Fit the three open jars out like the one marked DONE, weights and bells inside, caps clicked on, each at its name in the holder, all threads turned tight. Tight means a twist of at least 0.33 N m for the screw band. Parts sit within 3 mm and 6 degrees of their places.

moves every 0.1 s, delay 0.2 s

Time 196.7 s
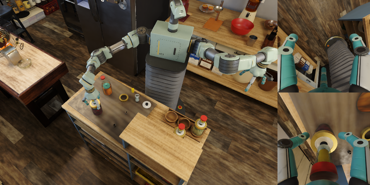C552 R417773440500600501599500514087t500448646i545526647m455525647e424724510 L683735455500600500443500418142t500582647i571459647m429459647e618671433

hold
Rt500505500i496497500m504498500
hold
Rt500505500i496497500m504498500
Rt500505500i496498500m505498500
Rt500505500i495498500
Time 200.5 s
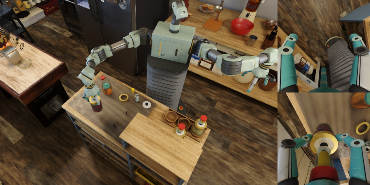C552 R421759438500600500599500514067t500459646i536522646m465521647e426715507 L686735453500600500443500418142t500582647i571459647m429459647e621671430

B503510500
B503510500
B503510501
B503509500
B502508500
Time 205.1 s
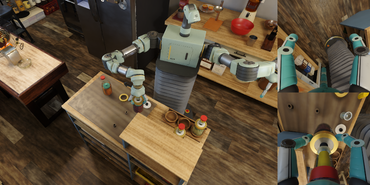C552 R498756434500600500584500554067t500459646i537522646m465521647e450712483 L702735443500600500443500418142t500582647i571459647m429459647e637671420

R565498491500486499500
R564498488500486499500e548505460
R563499486500487499500
R563499484500487500500
R562499482500487500500
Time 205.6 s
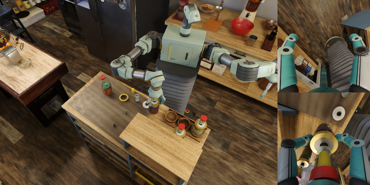C552 R526756431500600500572500570067t500459646i537522646m465521647e467710466 L703735443500600500443500418142t500582647i571459647m429459647e637671420

R561500480499487500500t500529490i462479483
R560501478499487499500e560511475
R559503478499487499500e564515478
R557504478499488499500
R553504479499488500500
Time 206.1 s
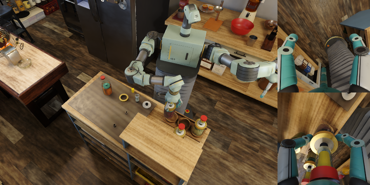C552 R552757422500600501557500582067t500459646i536522646m465521647e490712453 L703735443500600500443500418142t500582647i571459647m429459647e637671420

R545505482499490500500
R537506485499492500500
R526506489499494500500
R517506493
R508503497
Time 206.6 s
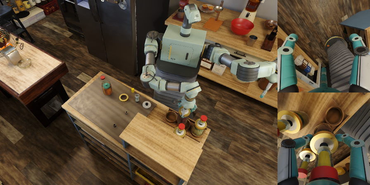C552 R574760414500600501543500590067t500459646i536522646m465521647e514717447 L703735443500600500443500418142t500582647i571459647m429459647e637671420

hold
hold
hold
hold
hold
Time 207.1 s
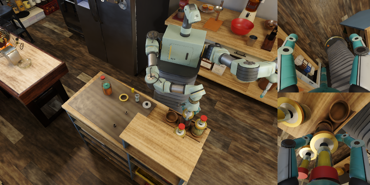C552 R578763411500600500540500592067t500459646i536522646m465521647e520719447 L702735443500600500443500418142t500582647i571459647m429459647e637671420

hold
R498496502
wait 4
R499498502
R499500502
R498502503
R498504503
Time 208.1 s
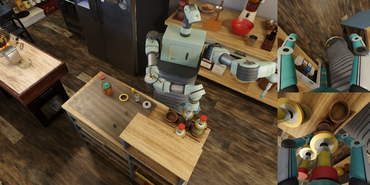C552 R578763411500600500540500592067t500459646i536522646m465521647e519719447 L703735443500600500443500418142t500582647i571459647m429459647e637671420

R498504503i463478483m537481482
R498504502
R499503502
R499503502
R499504502
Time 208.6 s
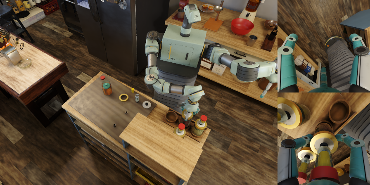C552 R578766412500600500540500592067t500459646i537522646m465521646e519721448 L702735443500600500443500418142t500582647i571459647m429459647e637671420

R499504502
R499504502
R500504502
R500504501
R500504501
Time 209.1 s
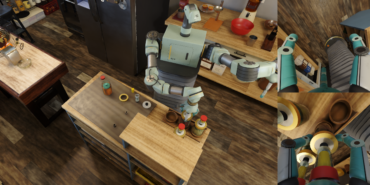C552 R578769412500600500540500592067t500459646i537522646m465521646e519724448 L703735443500600500443500418142t500582647i571459647m429459647e637671420

R499503501
R499503502e504511502
R499503502e504510502
R499504502e504510502
R500503502e504505501
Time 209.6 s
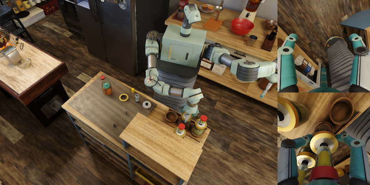C552 R578772412500600500540500592067t500459646i537522646m465521646e519726449 L703735443500600500443500418142t500582647i571459647m429459647e637671420

R500501502500499500500e503504501
R499496502500500500500
hold
hold
hold
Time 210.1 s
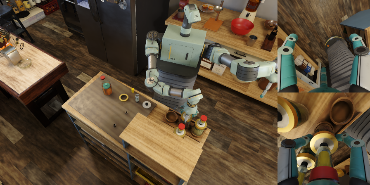C552 R578773412500600500540500592067t500459646i537522646m466521646e520729449 L703735443500600500443500418142t500582647i571459647m429459647e637671420

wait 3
Rt500524493i469482488m530483488
R500499501t500509498i487493497m512493497
Rt500499500i501500500m499500500
R500498502500499500500t500498500i502501500m499501500
Rt500497500i502501500m498501500
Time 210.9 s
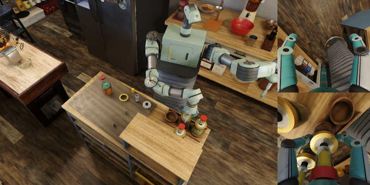C552 R578773412500600500540500592068t500458646i537522646m465522647e520728449 L703735443500600500443500418142t500582647i571459647m429459647e637671420

R499497502t500497500i503502500m497502500
R499493502t500493500i505503500m492504500
R499488502t500495500i504502500m494503500
R499481502
R499474501
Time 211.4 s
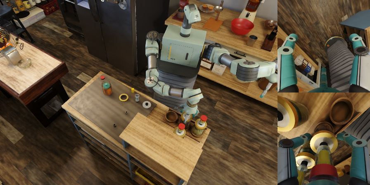C552 R578772412500600500539500592081t500451646i542525646m459525647e520728449 L703735443500600500443500418142t500582647i571459647m429459647e637671420

R499465501m499500500
R500458501
R500451502
R500448502
R499450502
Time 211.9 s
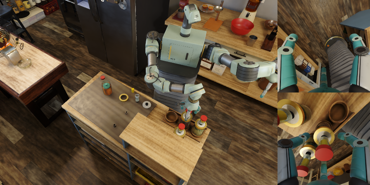C552 R578759412500600500540500592084t500450646i544526646m457526647e519718447 L702735443500600500443500418142t500582647i571459647m429459647e637671420

R499455502e504467501
R499463502
R500471502
R500482501
hold
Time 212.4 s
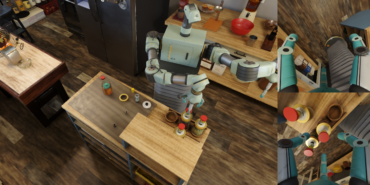C552 R578741412500600500540500592084t500450646i544526646m457526647e520702447 L703735443500600500443500418142t500582647i571459647m429459647e637671420

R499496502
hold
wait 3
B500500499
B500503492
B500508480
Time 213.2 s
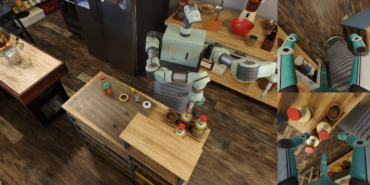C552 R578738412500600500540500592084t500450646i544526646m457526647e520698447 L702735443500600500443500418142t500582647i571459647m429459647e637671420

B500514464
B501520451
B501525439
R500499500 B501528430
B502530424
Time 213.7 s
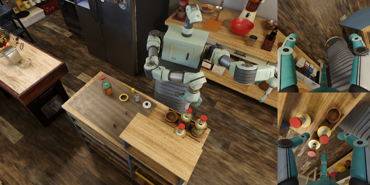C552 R572738411500600500548500588084t500450646i544526646m457526647e518698451 L699735430500600500436500423142t500582647i571459647m429459647e632671413

B502531422
B502530424
B502528428
B502525436
B501521446
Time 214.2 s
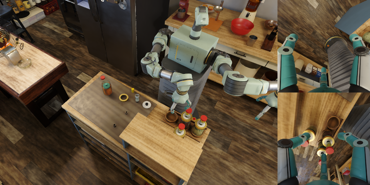C552 R554738409500600500569500573084t500450646i544526646m457526647e513698462 L682735395500600500418500443142t500582647i571459647m429459647e613671396

B500516460
B500510474
hold
hold
hold
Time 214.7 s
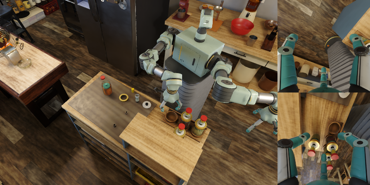C552 R543738411500600500580500560084t500450646i544526646m457526647e511698471 L667735375500600500409500458142t500582647i571459647m429459647e598671388

hold
hold
R500499501t500501500i499499500m500499500
R498496506t500509500i492495500m508495500
R494494512t500512500i490494500m510494500
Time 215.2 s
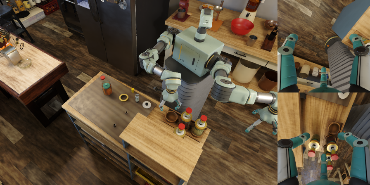C552 R542738411500600500581500559084t500450646i544526646m457526647e511698471 L666735375500600500409500458142t500582647i571459647m429459647e598671388

R488492520t500512500i490494500m510494500
R483492527500499500500t500511500i490494500m510494500
R477493536t500511500i490494500m510494500
R472494543500498500500t500510500i490494500m510494500
R468496549500498500500t500506498i492495497m509495497
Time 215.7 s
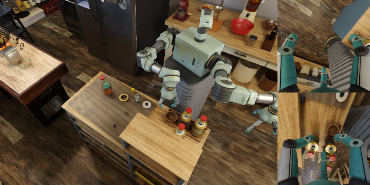C552 R539736416500600500580500560058t500464646i533519646m467519647e506697475 L666735375500600500409500458142t500582647i571459647m429459647e598671388

R466499552500498500500t500501500i498499500m502499500
R466507552500498499500t500505499i493496498m507496498
R468516549501498499500t500515495i482490492m518490492
R472530544t500501500i498499500m503498499
R475541539501498500500t500495502i506503503m494503503
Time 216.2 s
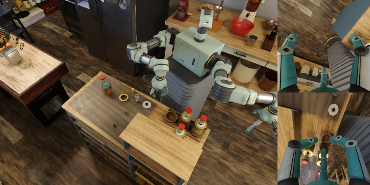C552 R526736435500600499579501562036t500474646i522513645m478513646e489696491 L666735375500600500409500458142t500582647i571459647m429459647e598671388

R479551533
R482556528
R486559523i502501501
R489561519
R492560514e502559519
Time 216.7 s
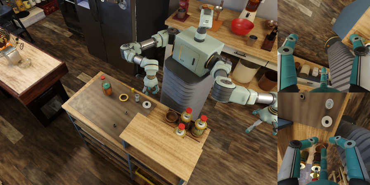C552 R516753450500600500577500563035t500474646i522512646m478512647e478711507 L666735375500600500409500458142t500582647i571459647m429459647e598671388

R494557511e507559516
R496549508e509551513
R498542505
R499531503
R500523502
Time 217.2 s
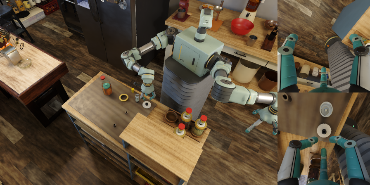C552 R512778456501600500577499564036t500474646i523513647m477513647e478734515 L666735375500600500409500458142t500582647i571459647m429459647e598671388

R500512502
R501505502500499500500
hold
hold
R500499501
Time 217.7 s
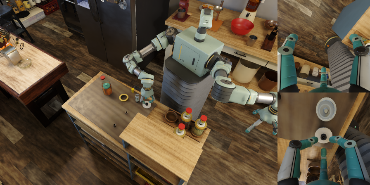C552 R512787456500600500577500564036t500474646i523513647m477513647e480743517 L666735375500600500409500458142t500582647i571459647m429459647e598671388

hold
R500502501
R501508501
R501516501
R501522501
R500523501
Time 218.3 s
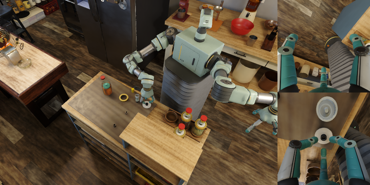C552 R512789456500600501577499564036t500474646i523513647m477513647e481743517 L666735375500600500409500458142t500582647i571459647m429459647e598671388

R501520501
R500514501
hold
hold
hold
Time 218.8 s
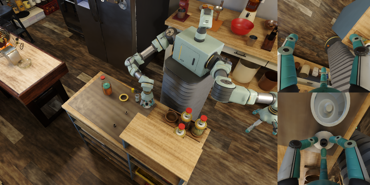C552 R512797456500600501577499564036t500474646i523513647m477513647e484751519 L666735375500600500409500458142t500582647i571459647m429459647e598671388

hold
Rt500504500i495498500m505498500
hold
Rt500504500i495497500m505497500
Rt500504500i495497500m505497500
Rt500504500i496497500m504497500
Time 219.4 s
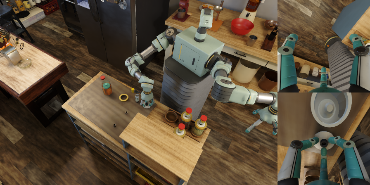C552 R512797456500600501577499564029t500477646i519511647m481511647e484751519 L666735375500600500409500458142t500582647i571459647m429459647e598671388

Rt500504500i496497500m504497500
Rt500504500i498499500m504497500
Rt500504500i500501500m505498500
Rt500501500i497498499m503499499
Rt500506497i490494495m509495495
Rt500510494i483490491m514491491
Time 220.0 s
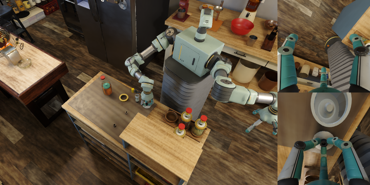C552 R512797456500600500577499564018t500483647i516509647m486508647e484751519 L666735375500600500409500458142t500582647i571459647m429459647e598671388

Rt500512494i482490490m516491490
R500497502i484491491
R500491502i484492491e499497498
R500482502e496490497
R499473502
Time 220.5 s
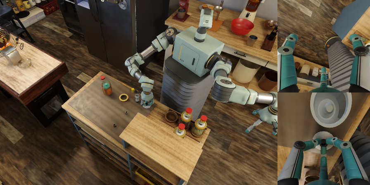C552 R512797456500600501577499564015t500483646i514507646m487507646e484751519 L666735375500600500409500458142t500582647i571459647m429459647e598671388

R497463502499501500500
R493454504499503500500
R488447506500505500500
R481444510500507500500
R473446513500509500500e482453513 L500498502
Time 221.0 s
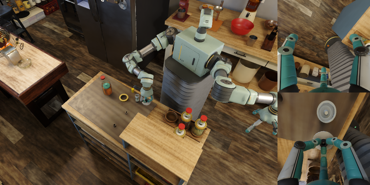C552 R510784456500600500578500563015t500484646i514507646m487507646e480742518 L666735375500600500409500458142t500582647i571459647m429459647e598671388

R466454516500511500500e484462521
R459466519500513500500e487472526
R454479521501515500500e489484531
R449489523501516500500
R444495524500518500500
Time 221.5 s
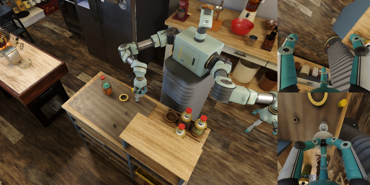C552 R497766462500600500586500551015t500484646i514507646m487507646e472724524 L666735375500600500409500458142t500582647i571459647m429459647e598671388

R442498525500519500500
R440499527500520500500
R440499527500520500500
R439499527500520501500e499503523
R440499526500519501500
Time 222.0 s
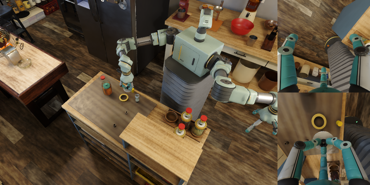C552 R474764471501600500597499526015t500484646i514507646m487507646e469721538 L666735375500600500409500458142t500582647i571459647m429459647e598671388

R440499527500519501500
R442499526500519501500
R445499525500519501500
R451499522500517501500
R458498519500514501500
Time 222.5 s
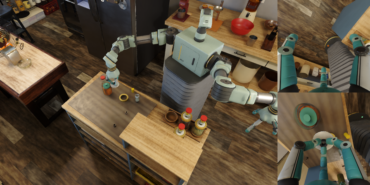C552 R448764481500600500600500498015t500484646i514507646m487507646e469721547 L666735375500600500409500458142t500582647i571459647m429459647e598671388

R467499515500511501500
R478501511500507500500
R488503507500504500500
Ri484493491m515491491
R499500501500501501500
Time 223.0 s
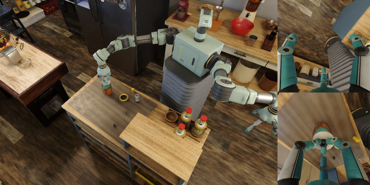C552 R433765488501600500598500481015t500484646i514507646m487507646e468720547 L666735375500600500409500458142t500582647i571459647m429459647e598671388

hold
hold
hold
hold
hold
R501500501
